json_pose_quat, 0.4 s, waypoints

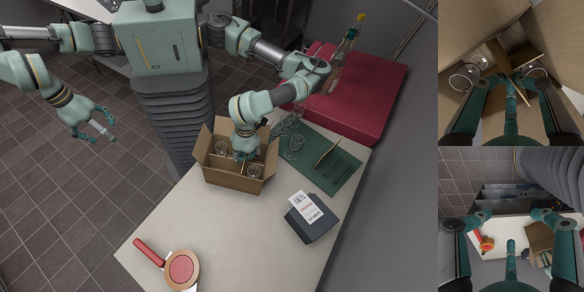R 390 -185 260, 2 21 -98, -35 92 19, 75, tips 0 -45 146, 40 23 146, -39 23 146. L 451 267 144, 2 2 -100, 34 94 3, 0, tips 0 10 146, 6 -4 144, -6 -3 145. Base. Camera 800 198 754, -55 -2 -83, 5 100 -6
{"right": {"position": [0.390, -0.185, 0.260], "rotation": [0.028, -0.177, 0.979, 0.102], "gripper": 0.075, "thumb": [0.000, -0.045, 0.146], "index": [0.040, 0.023, 0.146], "middle": [-0.039, 0.023, 0.146]}, "left": {"position": [0.451, 0.267, 0.144], "rotation": [0.010, 0.171, 0.985, 0.013], "gripper": 0.000, "thumb": [0.000, 0.010, 0.146], "index": [0.006, -0.004, 0.144], "middle": [-0.006, -0.003, 0.145]}, "base": [0.000, 0.000, 0.000]}

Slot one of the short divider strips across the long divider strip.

{"right": {"rotation": [0.027, -0.177, 0.979, 0.101], "index": [0.040, 0.022, 0.146], "middle": [-0.040, 0.022, 0.146]}, "left": {"position": [0.451, 0.268, 0.125], "rotation": [0.009, 0.172, 0.985, 0.013], "gripper": 0.002, "thumb": [-0.001, -0.008, 0.135], "index": [0.000, 0.010, 0.137], "middle": [0.002, 0.010, 0.137]}}
